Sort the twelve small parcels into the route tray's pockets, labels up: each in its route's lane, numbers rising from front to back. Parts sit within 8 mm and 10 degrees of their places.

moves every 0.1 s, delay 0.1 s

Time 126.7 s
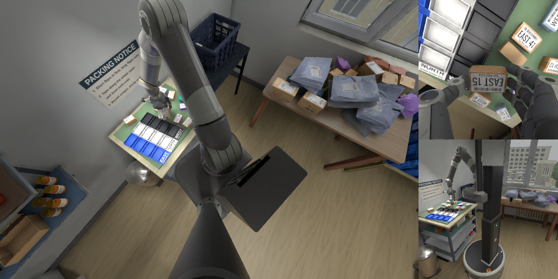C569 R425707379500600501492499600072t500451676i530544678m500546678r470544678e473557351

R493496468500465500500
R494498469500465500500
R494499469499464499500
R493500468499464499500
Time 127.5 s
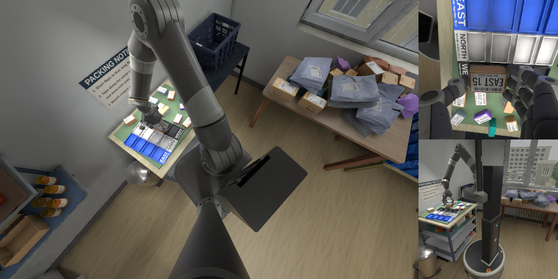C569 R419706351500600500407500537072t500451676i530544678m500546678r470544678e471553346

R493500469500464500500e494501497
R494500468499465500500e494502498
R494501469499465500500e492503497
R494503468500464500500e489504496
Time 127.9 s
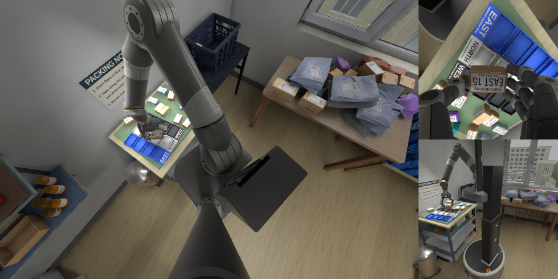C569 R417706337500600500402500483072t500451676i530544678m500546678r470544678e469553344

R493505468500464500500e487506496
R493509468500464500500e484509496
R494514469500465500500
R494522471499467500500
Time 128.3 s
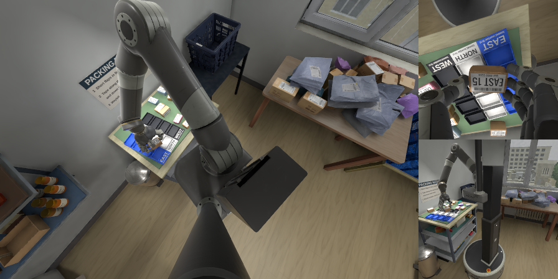C569 R414709322500600500426500433072t500451676i530544678m500546678r470544678e463555342

R494528475499472500500
R497529484500482500500
R499524493500492500500
R500513497
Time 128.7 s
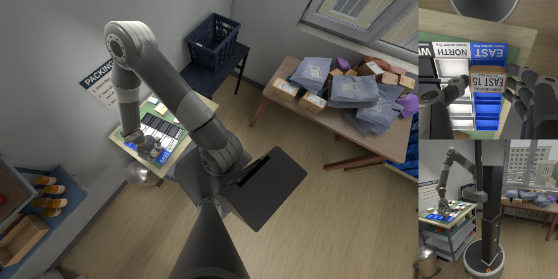C569 R412721313501600500455500411072t500451676i530544678m500546678r470544678e452564340

hold
hold
hold
R500509502501499500500
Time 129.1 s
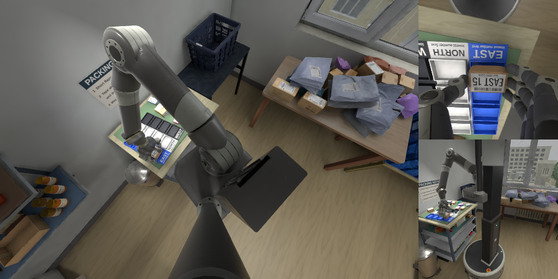C569 R412723313501600499455500411072t500451676i530544678m500546678r470544678e449567340

R500518503
R499517501
R499511500
R501505500
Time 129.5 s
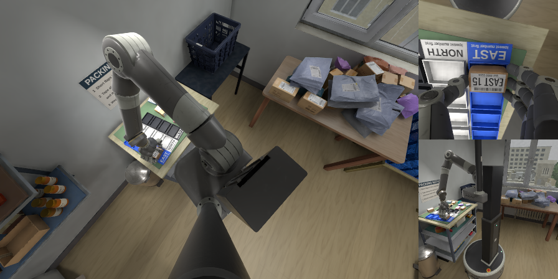C569 R412730314501600500456501410072t500451676i530544678m500546678r470544678e446571339

Re501502503
hold
hold
Rt500505500i500498500m500497500r500498500
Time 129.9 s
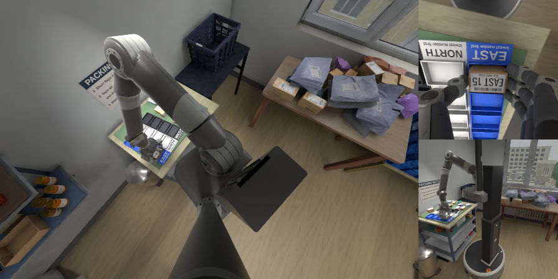C569 R412730314501600500456500410072t500451676i530544678m500546678r470543678e446572340

Rt500502500i500499500m500499500r500499500
Rt500499500i500501500m500501500r500501500
Rt500498500i500502500m500502500r500502500
Rt500497500i500504500m500504500r500504500
Rt500496500i500505500m500505500r500505500
Rt500496500i500506500r500507500
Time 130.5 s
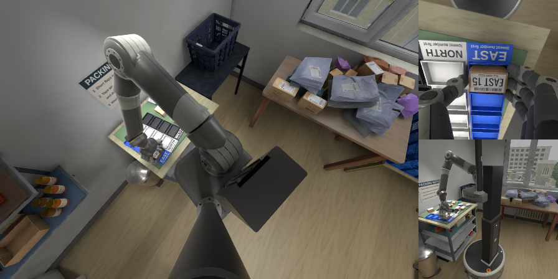C569 R412730314501600500456500410077t500448676i530547678m500549678r470546678e446572340

Rt500498500
Rr500503500
hold
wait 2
R500488501t500496500i500504500m500504500r500504500
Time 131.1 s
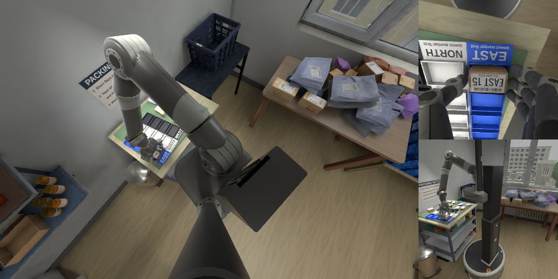C569 R412731314501600500456501410083t500446676i530551678m500552678r470552678e446572340

R500476505
R502473519501501502500t500497500m500503500
R504477533502502504500
R505486545503503505500
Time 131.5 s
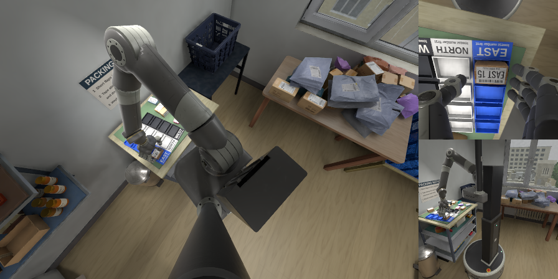C569 R412722317499600501456501410089t500443676i530555678m500555678r470555678e451565341

R505494550504503505500
R505498551504503505500
R506499551503503505500e519498513
R506500552503503506500e519500514
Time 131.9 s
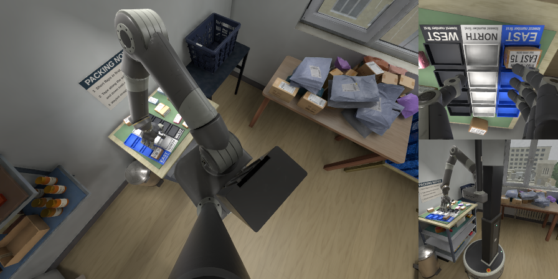C569 R414718338492599506451502413089t500443676i530555678m500555678r470555678e460560345

R505500552504503506500e516501512
R505500551504503506500
R505500551504503506500
R506500552504503506500
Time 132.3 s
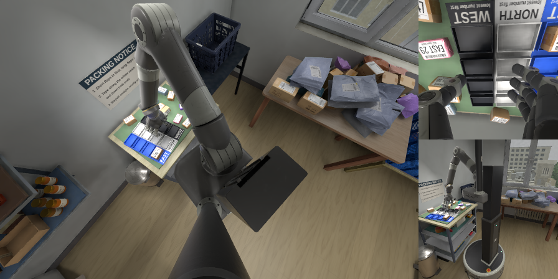C569 R416718364483598512447501415089t500443676i530555678m500555678r470555678e470561352

R505500552503503505500
R504501550503503505500e518510516
R504503546503503506500e519512518
R504507535502502505500e515515517
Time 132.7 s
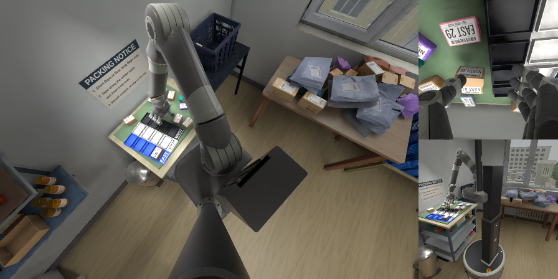C569 R418719384476596517444501417089t500443676i530555678m500555678r470555678e475564357

R502509524502501503500e513516515
R500507512e510511510
Re505504504
hold
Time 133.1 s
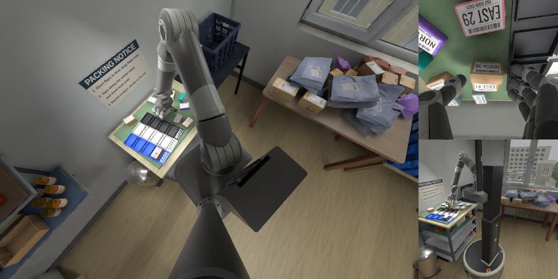C569 R419722395472594519442500419089t500443676i530555678m500555678r470555678e480569362

hold
R499506501500501500500
R498512502
R497514502
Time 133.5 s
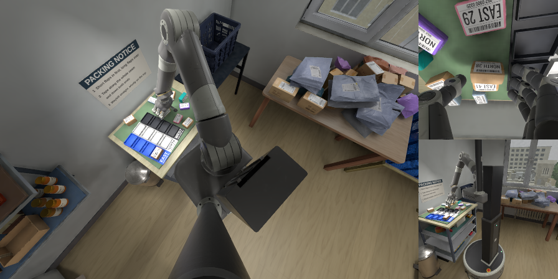C569 R419723395472594520441500419089t500443676i530555678m500555678r470555678e480570364

R498513502500501500500
R499510501
R500506501
R500503501
